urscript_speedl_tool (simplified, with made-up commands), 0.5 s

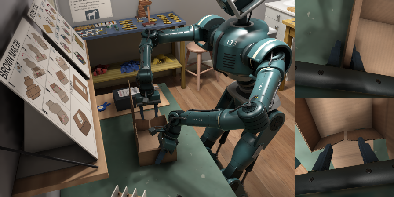R -61 799 1155, 0 100 -2, -99 0 -16, 56. L -32 856 914, -45 88 -12, -13 7 99, 18. Base. Camera 884, -4 52 85, 100 9 0

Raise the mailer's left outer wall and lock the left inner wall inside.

right: speedl(in_tool([0.000, 0.000, 0.000, 0.00, 0.00, 0.00]), a=5)
right: rq_move(125)
left: speedl(in_tool([-0.020, -0.003, 0.037, 0.01, 0.00, 0.01]), a=5)
left: rq_move(214)
set_base([0.000, 0.000, 0.002])
